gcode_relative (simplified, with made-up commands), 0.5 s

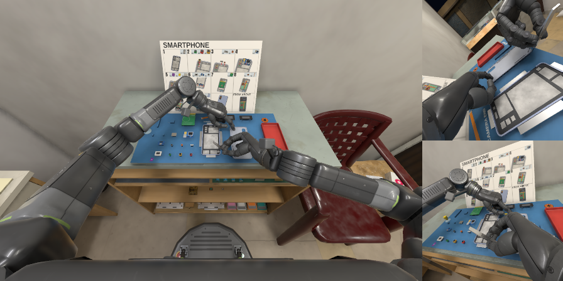R 374 -52 71, 10 78 -62, 99 -10 3, 3, tips 14 37 124, 23 55 125, 7 55 125, -10 43 56, -22 41 51. L 529 -37 15, -1 -16 -99, 9 98 -16, 0, tips 32 -78 94, 29 -110 121, 5 -40 64, -10 -37 59, -22 -37 55. Base. Head 0 50. Camera 88 -1 494, 61 0 -79, 0 -100 0

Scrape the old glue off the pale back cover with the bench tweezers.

T1 G91 G1 X54.8 Y1.1 Z-0.2 A0.0 B0.0 C0.0 S0.0
T2 G91 G1 X-0.1 Y-0.1 Z0.0
